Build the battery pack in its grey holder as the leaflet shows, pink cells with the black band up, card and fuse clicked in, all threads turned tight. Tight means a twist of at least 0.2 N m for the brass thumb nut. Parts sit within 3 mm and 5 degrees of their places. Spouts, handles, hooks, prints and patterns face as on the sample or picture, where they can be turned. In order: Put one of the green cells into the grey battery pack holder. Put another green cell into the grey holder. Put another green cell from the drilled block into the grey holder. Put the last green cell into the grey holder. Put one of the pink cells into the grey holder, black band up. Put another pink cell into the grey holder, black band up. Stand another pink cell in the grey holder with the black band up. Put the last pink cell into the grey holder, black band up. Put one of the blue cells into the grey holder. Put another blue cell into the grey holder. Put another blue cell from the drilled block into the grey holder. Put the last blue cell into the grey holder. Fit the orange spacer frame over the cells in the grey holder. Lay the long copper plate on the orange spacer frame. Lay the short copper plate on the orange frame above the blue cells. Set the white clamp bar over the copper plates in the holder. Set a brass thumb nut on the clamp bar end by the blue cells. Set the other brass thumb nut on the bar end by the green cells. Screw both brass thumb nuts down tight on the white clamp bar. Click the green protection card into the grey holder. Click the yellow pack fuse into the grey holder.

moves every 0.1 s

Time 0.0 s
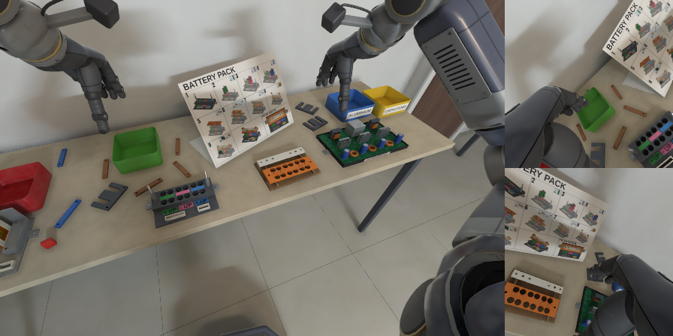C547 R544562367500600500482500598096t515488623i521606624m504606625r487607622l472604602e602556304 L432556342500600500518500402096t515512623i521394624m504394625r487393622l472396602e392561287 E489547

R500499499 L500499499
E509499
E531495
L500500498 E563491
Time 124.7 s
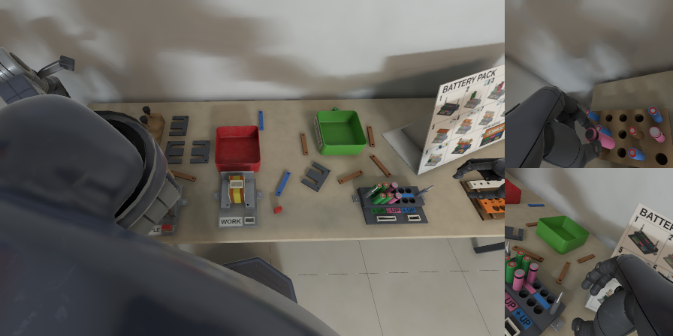C560 R642632313469594511464477590040t515519625i524574626m506574625r490540566l479539560e614586234 L362623374500600500554500416005t515467624i515439625m507455563r490457556l478458551e418610300 E534560

L541478519500508500500
L546485522500510500500
L548489523500510499500
L548490523500510499500
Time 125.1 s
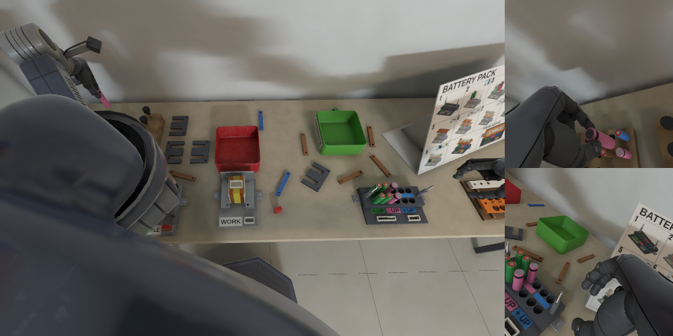C560 R642632313469594511464477590040t515519625i524574626m506574625r490540566l479539560e614586234 L384615385500600500540500408005t515467624i515439625m507455563r490457556l478458551e421609305 E534560

L548490522500510500500
L548490521500509500500
L549490520500509499500e507496513
L550491519500509499500
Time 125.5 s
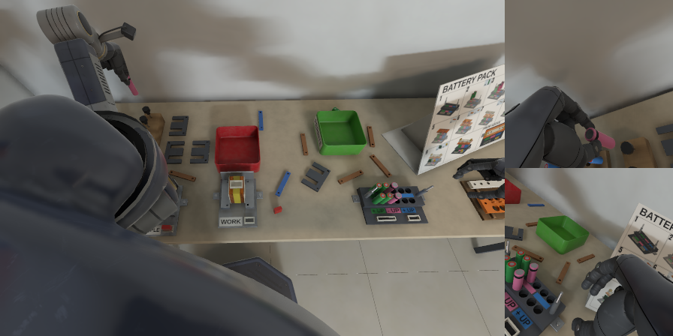C560 R642632313469594511464477590040t515519625i524574626m506574625r490540566l479539560e614586234 L403612394500600500528500404005t515467624i515439625m507455563r490457556l478458551e425609311 E534560

L549491517500509500500
L550492515500509500500
L551492513500509500500
L552492512501509500500
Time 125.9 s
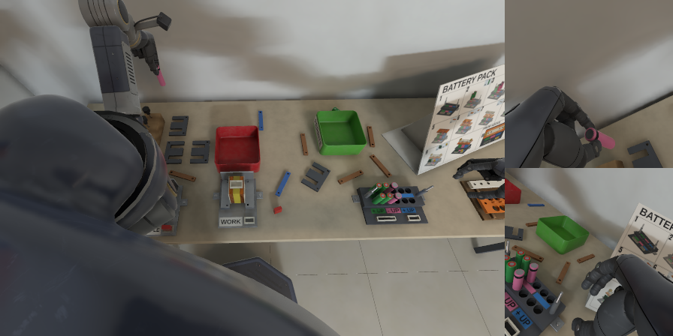C560 R642632313469594511464477590040t515519625i524574626m506574625r490540566l479539560e614586234 L425608401500600499515499401005t515467624i515439625m507455563r490457556l478458551e430607317 E534560

L552492509501508499500t502488496i502514495
L553493507500507499500
L553494505500507500500e513495512
L553495502500507500500
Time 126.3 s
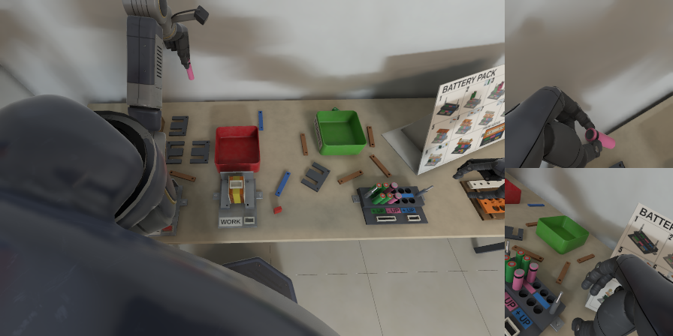C560 R642633312469594511464477590040t515519625i524574626m506574625r490540566l479539560e614586233 L452605405500600500502500400005t516467624i516440625m507455563r490457556l478458551e436606322 E534560

L553496499500507499500
L554496497500507499500
L553497494500506500500
L553498491500505500500
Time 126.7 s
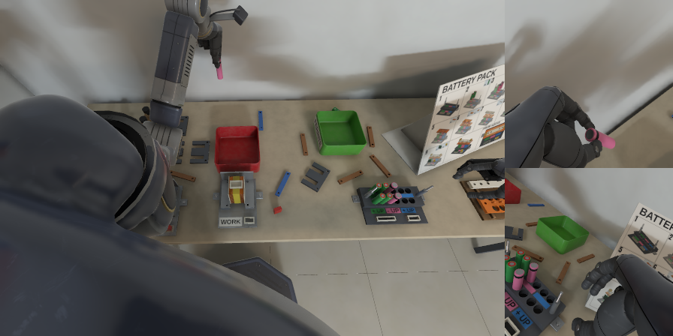C560 R642633312469594511464477590040t515519625i524574626m506574625r490540566l479539560e614586233 L476604403500600499492499400005t516467624i516440625m507455563r490457556l478458551e444605326 E534560

L553498488500505499500
L552499486500505499500e518498506
L551500483500504500500
L549501481500503500500
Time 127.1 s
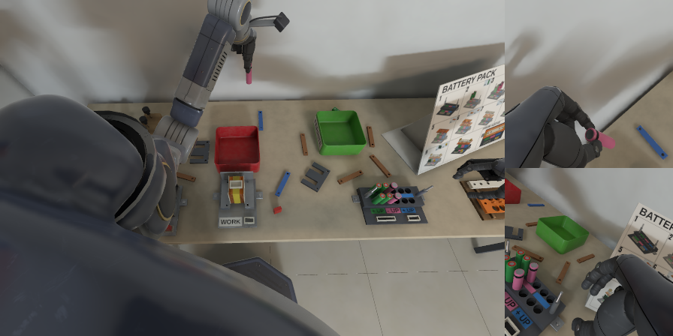C560 R642633312469594511464477590040t515519625i524574626m506574625r490540566l479539560e614586233 L499604397500600499485499401005t516467624i516440625m507455563r490457556l478458551e452604329 E534560

L549502478500503500500
L548502475500503500500
L547503473
L545504471500501499500e522499500
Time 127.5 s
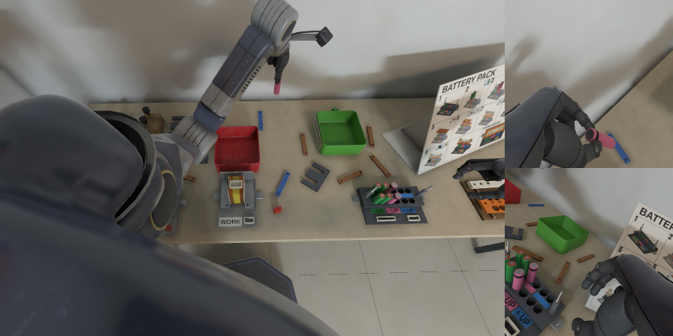C560 R642633312468594511464477590040t515519625i524574626m506574625r490540566l479539560e614586233 L520606386500600500482500402005t516467624i516440625m507455563r490457556l478458551e463605329 E534560

L544504469e521499500
L542504468500501500500
L541505467
L540506465
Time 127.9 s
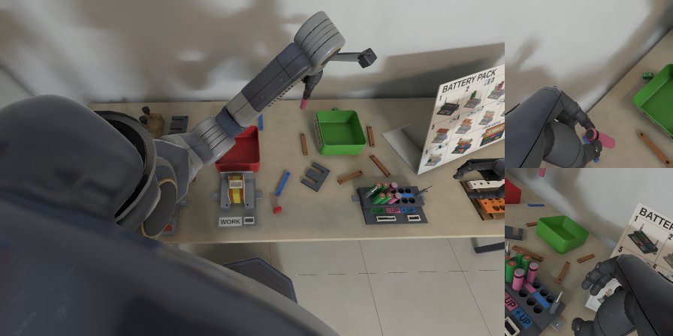C560 R642632312468594511464477590040t515519625i524574626m506574625r490540566l479539560e614586233 L539608372500600500481500402005t516467624i516440625m507455563r490457556l478458551e473605328 E534560

L539506463
L537506462500499500500
L536507462500498500500e527496493
L535507461e527495492
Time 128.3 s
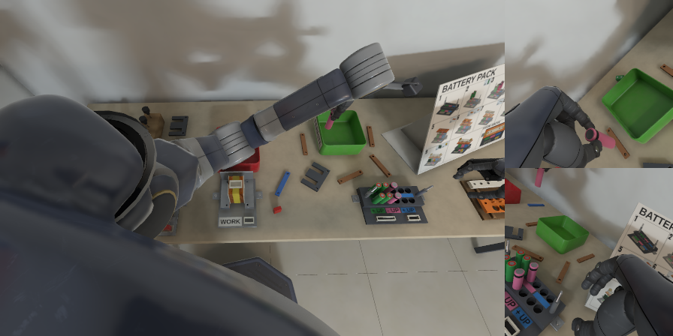C560 R642632312468594511464477590040t515519625i524574626m506574625r490540566l479539560e613586233 L556611355500600500483500401005t516467624i516440625m507455563r490457556l478458551e485604325 E534560

L534507460500498499500e528495489
L534508459
L534508459500499500500
L534507460500498500500
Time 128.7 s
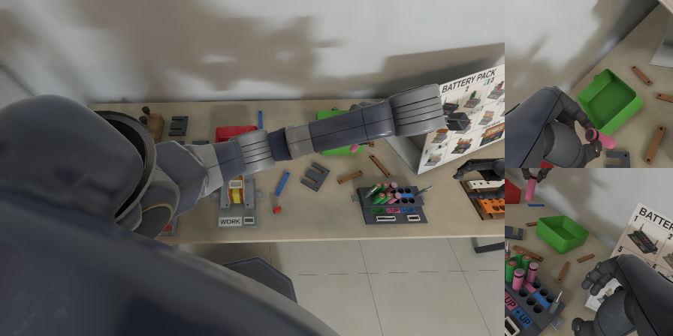C560 R642633313468594511464477590040t515519625i524574626m506574625r490540566l479539560e613586233 L572615337500600500485500401005t516467624i516440625m507455563r490457556l478458551e497602319 E534560

L533507461
L531507463500499500500
L526505470500499500500
L517503479500499499500
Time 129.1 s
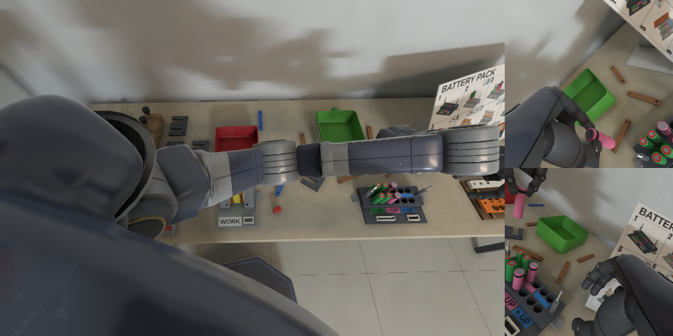C560 R642633313468594512464477590040t515519625i524574626m506574625r490540566l479539560e613586234 L585618323499600500488500401005t516467624i516440625m507455563r490457556l478458551e510598310 E534560

L508501488
L502500496
hold
L498499500
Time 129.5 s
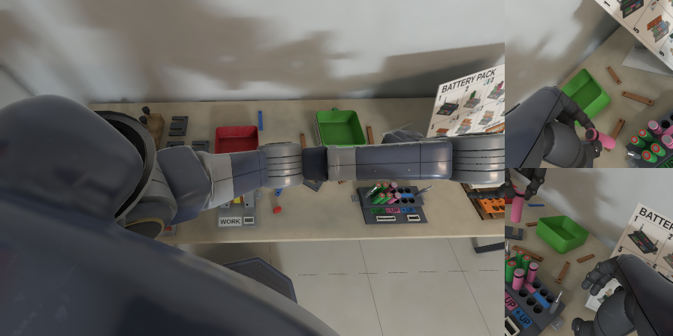C560 R642633313468594511464477590040t515519625i524574626m506574625r490540566l479539560e613586234 L587619321500600500488500401005t516467624i516440625m507455563r490457556l478458551e512598308 E534560

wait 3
L497500500
hold
hold
L498499500
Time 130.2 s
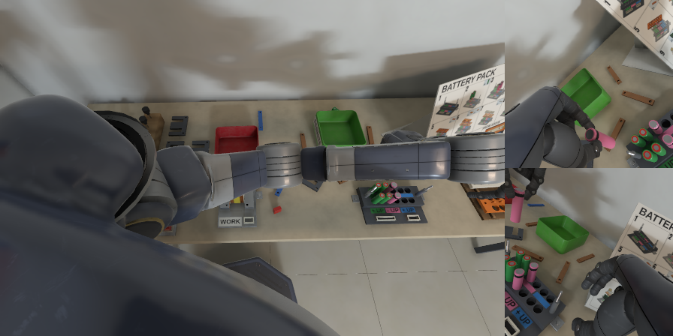C560 R642633313468594511464477590040t515519625i524574626m506574625r490540566l479539560e613586234 L586619321500600500488500401005t516467624i516440625m507455563r490457556l478458551e511598308 E534560

hold
B501499500
B505492500
B514480500
B523468499
